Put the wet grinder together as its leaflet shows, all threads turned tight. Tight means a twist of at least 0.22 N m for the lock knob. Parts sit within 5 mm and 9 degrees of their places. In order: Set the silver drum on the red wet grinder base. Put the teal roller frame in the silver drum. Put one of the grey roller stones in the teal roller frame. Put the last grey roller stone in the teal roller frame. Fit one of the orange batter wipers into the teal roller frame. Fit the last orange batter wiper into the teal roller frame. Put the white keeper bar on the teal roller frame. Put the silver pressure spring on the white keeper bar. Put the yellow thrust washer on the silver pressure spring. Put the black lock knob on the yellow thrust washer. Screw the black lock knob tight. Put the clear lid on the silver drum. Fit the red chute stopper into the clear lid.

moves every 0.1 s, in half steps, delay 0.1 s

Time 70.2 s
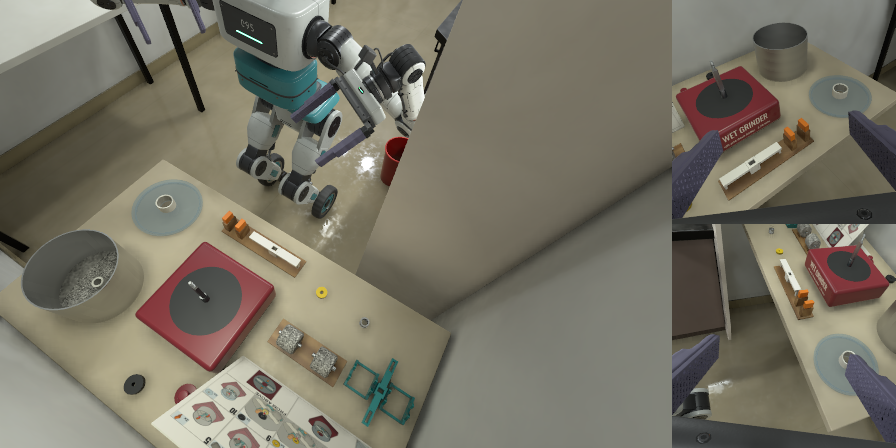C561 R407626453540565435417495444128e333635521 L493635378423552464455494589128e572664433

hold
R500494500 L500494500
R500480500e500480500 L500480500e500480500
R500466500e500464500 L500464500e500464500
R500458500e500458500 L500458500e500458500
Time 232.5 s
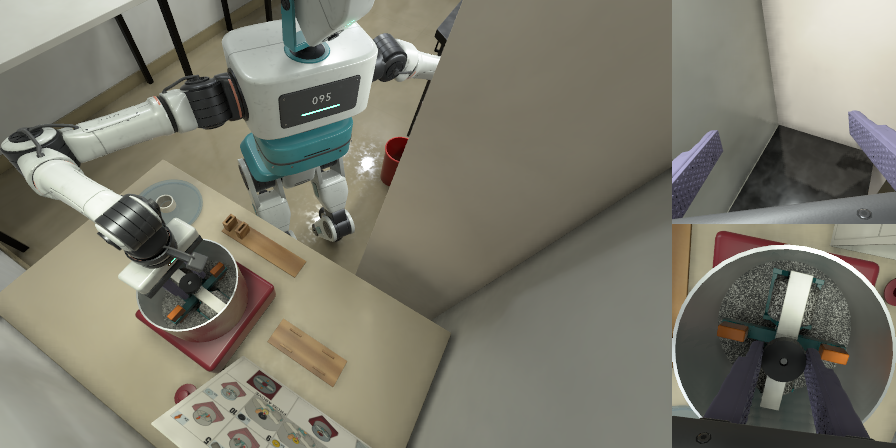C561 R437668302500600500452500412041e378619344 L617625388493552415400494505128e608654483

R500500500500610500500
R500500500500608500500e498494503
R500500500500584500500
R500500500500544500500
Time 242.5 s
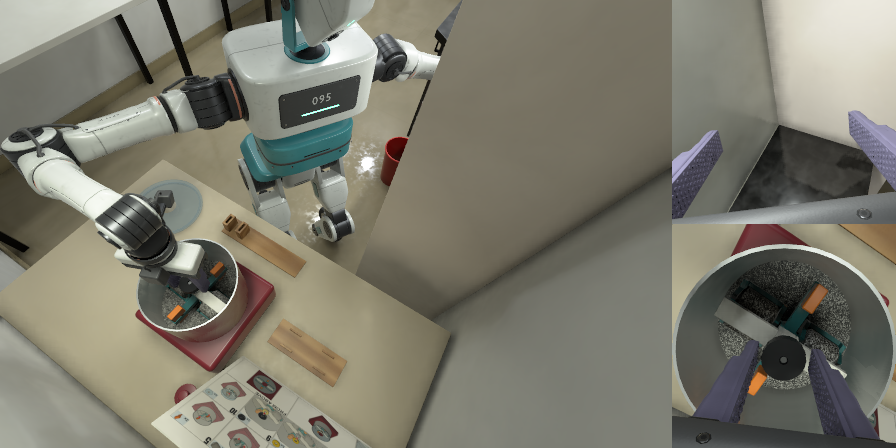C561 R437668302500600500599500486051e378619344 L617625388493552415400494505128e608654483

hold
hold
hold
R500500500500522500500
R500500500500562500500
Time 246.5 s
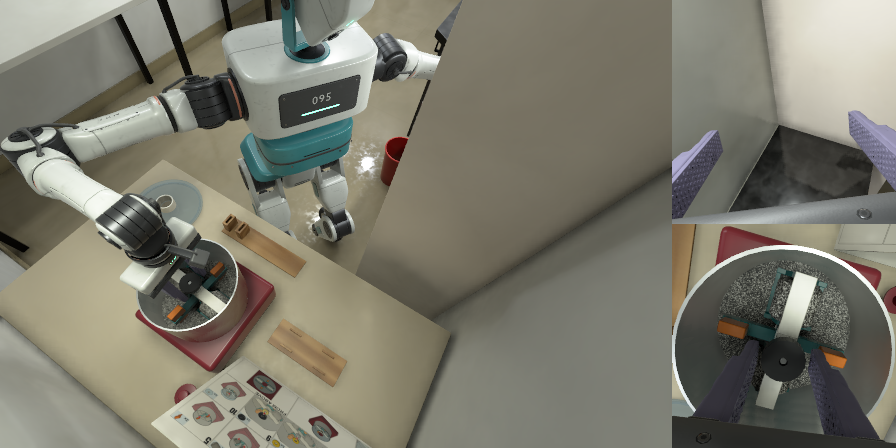C561 R437668302500600500459500409051e378619344 L617625388493552415400494505128e608654483

R500500500501402498500
R500500500500400500500
R500500500500400500500
R500500500500400500500e502492501
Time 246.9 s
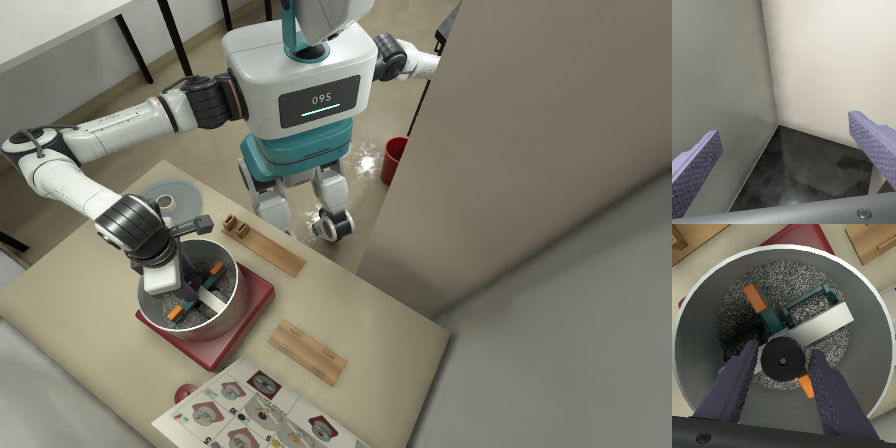C561 R437668302500600500540500408051e378620344 L617625388493552415400494505128e608654483

R500500500500400500500
R500498500500400500500
R500500500500400500500
R500500500500424500500
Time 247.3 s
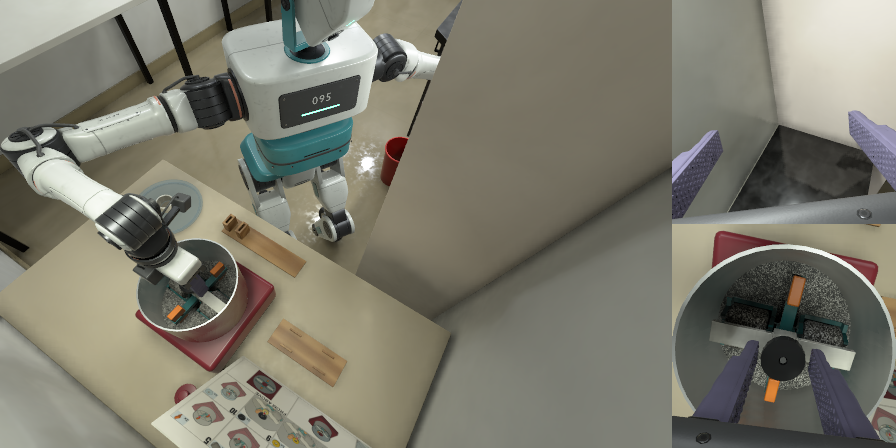C561 R437668302500600500592500461051e378619344 L617625388493552415400494505128e608654483

R500500500500464500500
R500500500500490500500
hold
R500500500500500500484
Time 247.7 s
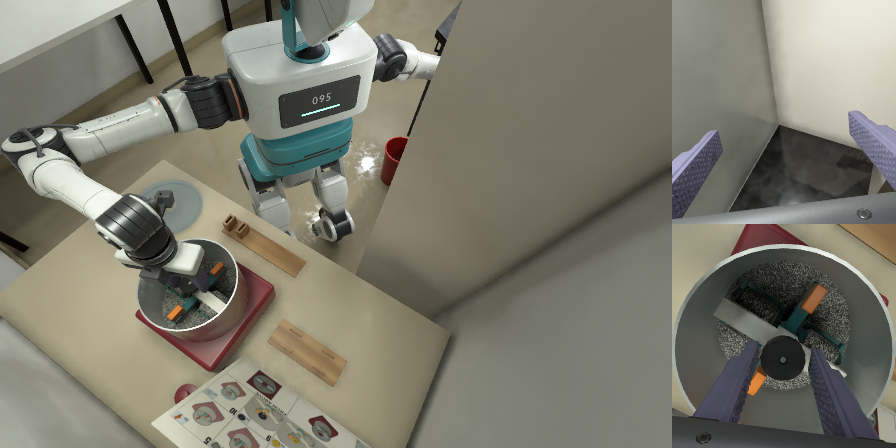C561 R437668302500600500599500485051e378619344 L617625388493552415400494505128e608654483

hold
hold
hold
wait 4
R500500500500522500500
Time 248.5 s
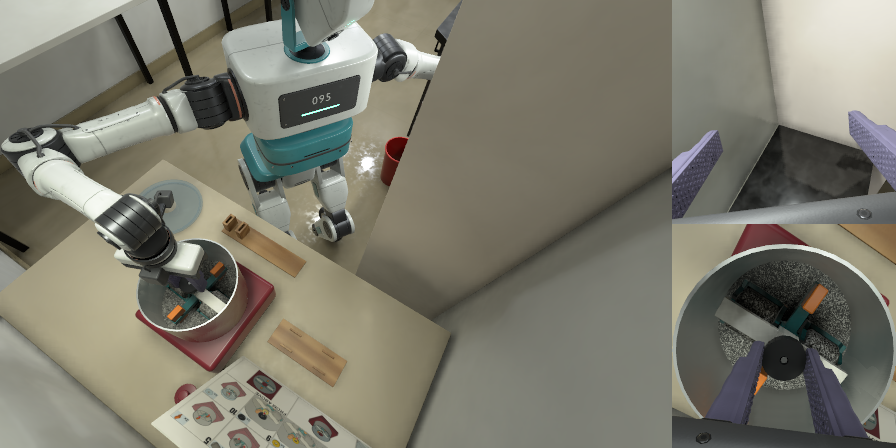C561 R437668302500600500599500485040e378619344 L617625388493552415400494505128e608654483

R500500500500562500500
R502500501500592500500
R502500501500604500500
R502500501500604500500
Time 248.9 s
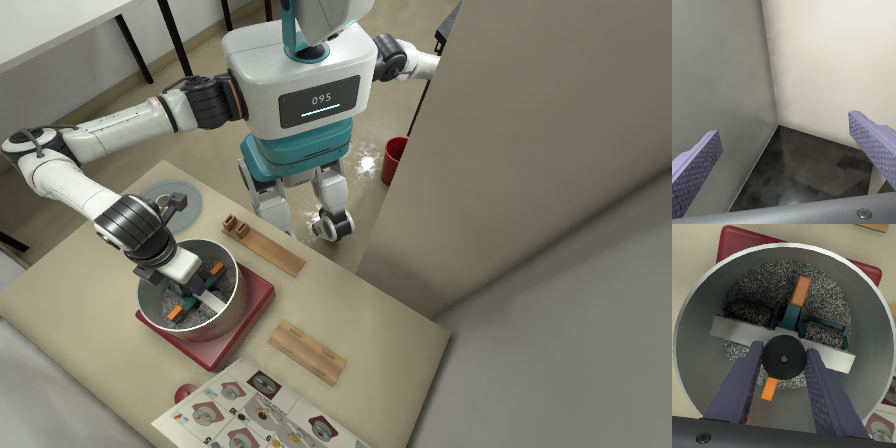C561 R437668302500600500586500450042e378620344 L617625388493552415400494505128e608654483

R501500498502602501500
R501500498500602500500e502490501
R503500499499604502500
R501500498500604500500
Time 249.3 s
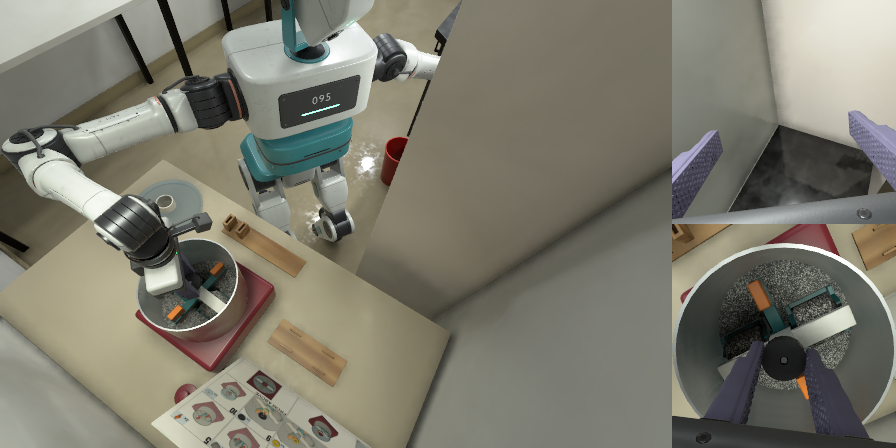C561 R437668302500600500529500404041e378619344 L617625388493552415400494505128e608654483

R501500498500602500500
R501500498500602500500
R500500500500602500500
R498500499500602500500
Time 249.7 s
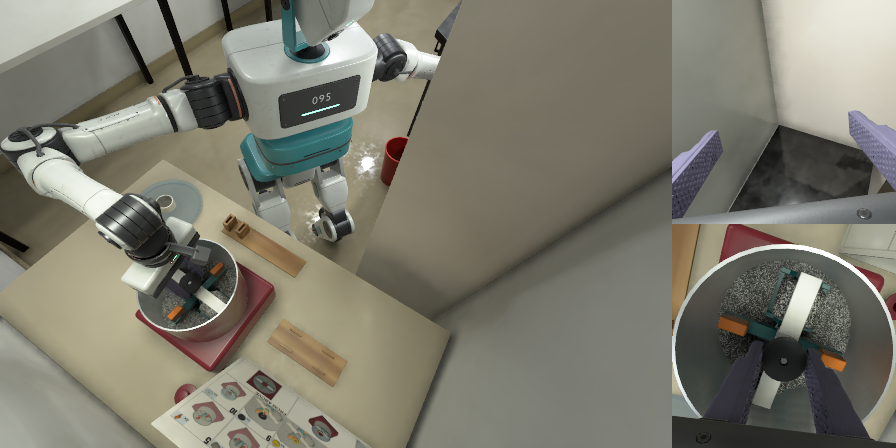C561 R437668302500600500455500410042e378619344 L617625388493552415400494505128e608654483

R500500500502602501500
R500500500500602500500
R500500500500602500500
R499500502500580500500
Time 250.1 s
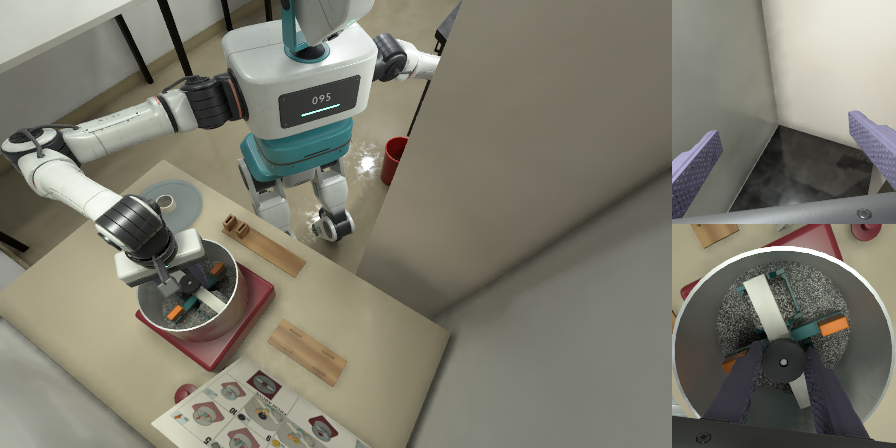C561 R437668301500600500410500457041e378619344 L617625388493552415400494505128e608654483

R500500500500540500500e498494503
hold
hold
R500500500500502500500
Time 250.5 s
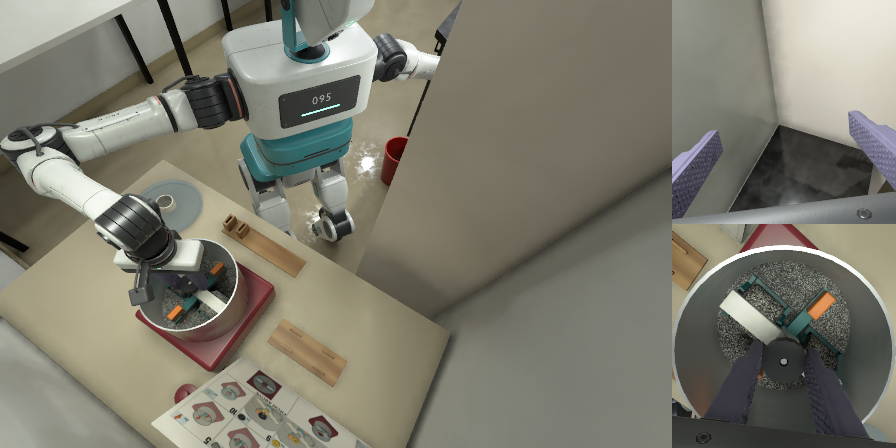C561 R437668302500600500400500500041e378619344 L617625388493552415400494505128e608654483

R500500500500502500490
hold
R500500500500526500500
R500500500500568500500
R502500501500598500500
R502500501500606500490
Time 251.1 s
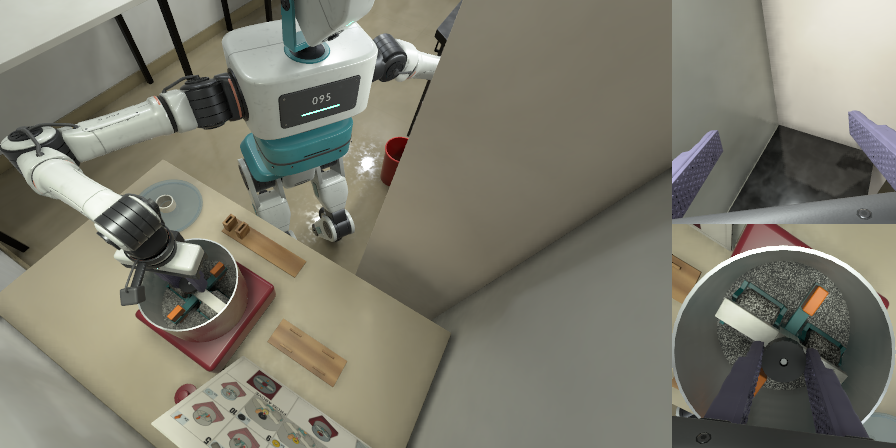C561 R437668302500600500401500514041e378619344 L617625388493552415400494505128e608654483

R501500498500610500490
R501500498502610501490
R501500498500586500490
R501500498499544502490
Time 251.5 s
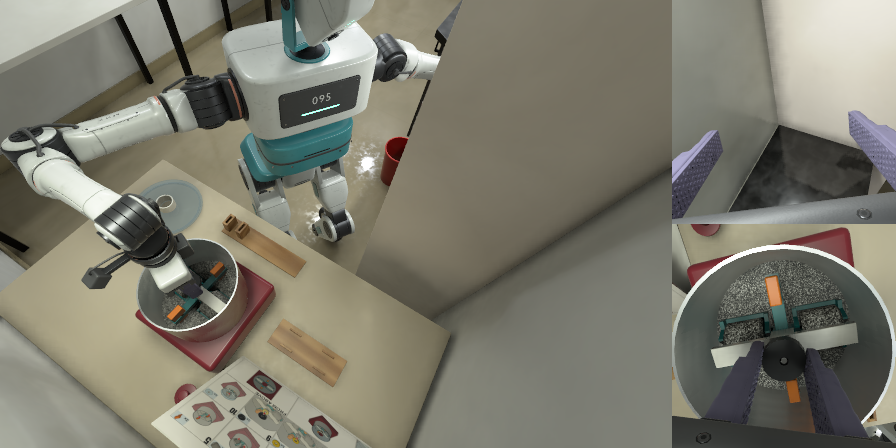C561 R437668302500600500439500579040e378619344 L617625388493552415400494505128e608654483

hold
hold
hold
hold
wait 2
